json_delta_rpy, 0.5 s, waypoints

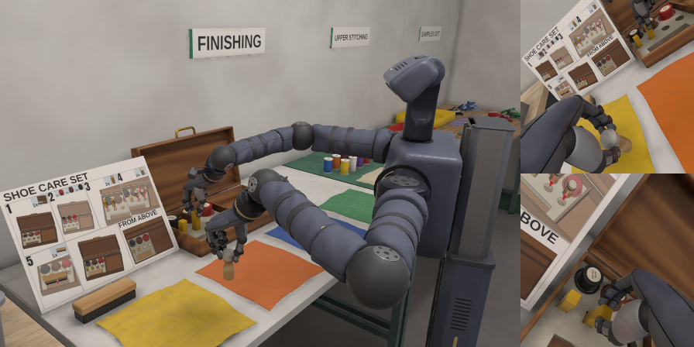R 670 -7 87, 0 0 -100, 93 -37 0, 15, tips 16 31 124, 23 61 125, 6 61 125, -10 43 56, -22 42 51. L 430 320 155, 0 -1 -100, -97 26 0, 20, tips 15 -27 124, 24 -63 126, 6 -63 125, -10 -43 56, -22 -42 51. Base. Camera 85 1201 680, 28 -90 -33, -95 -31 3

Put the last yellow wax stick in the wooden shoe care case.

{"right": {"position": {"x": 0.2, "y": 0.1, "z": -7.7}, "grip": 0.01, "thumb": {"thumb_x": 1.0, "thumb_y": 14.0, "thumb_z": -4.0}, "index": {"index_x": -1.3, "index_y": -8.6, "index_z": -2.9}, "middle": {"middle_x": -0.2, "middle_y": -5.5, "middle_z": -2.1}, "ring": {"ring_x": -0.1, "ring_y": 0.3, "ring_z": -0.1}, "little": {"little_x": 0.4, "little_y": 0.0, "little_z": -0.1}}, "left": {"position": {"x": -0.1, "y": -0.1, "z": 0.2}, "grip": 0.05, "thumb": {"thumb_x": 1.5, "thumb_y": -12.1, "thumb_z": -3.0}, "index": {"index_x": -1.5, "index_y": 7.7, "index_z": -2.1}, "middle": {"middle_x": 0.4, "middle_y": 4.5, "middle_z": -2.0}, "ring": {"ring_x": -0.1, "ring_y": -0.3, "ring_z": -0.1}, "little": {"little_x": 0.4, "little_y": 0.0, "little_z": 0.0}}, "base": {"forward": -0.2, "left": 0.0, "turn_left": 0.0}}
